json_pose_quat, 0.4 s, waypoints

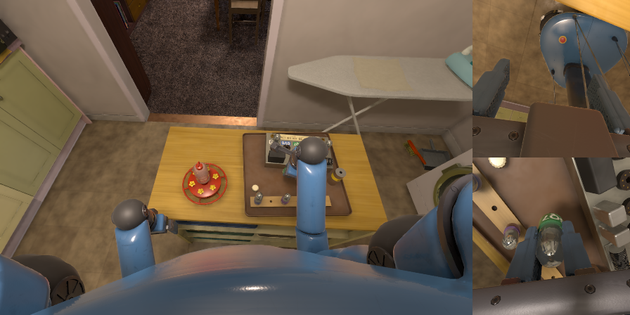R 406 -233 172, 23 0 -97, 88 -43 21, 27. L 247 241 117, 0 0 -100, 0 -100 0, 94. Base. Camera 96 -6 836, 50 -5 -86, -10 -100 0
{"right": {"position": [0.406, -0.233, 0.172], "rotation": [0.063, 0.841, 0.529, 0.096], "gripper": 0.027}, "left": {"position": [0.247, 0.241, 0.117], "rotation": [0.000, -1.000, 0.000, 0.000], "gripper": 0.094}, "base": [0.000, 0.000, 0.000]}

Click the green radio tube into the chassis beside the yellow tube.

{"right": {"position": [0.501, -0.303, 0.180], "rotation": [0.050, 0.958, 0.266, 0.096], "gripper": 0.001}, "left": {"position": [0.248, 0.241, 0.117]}}
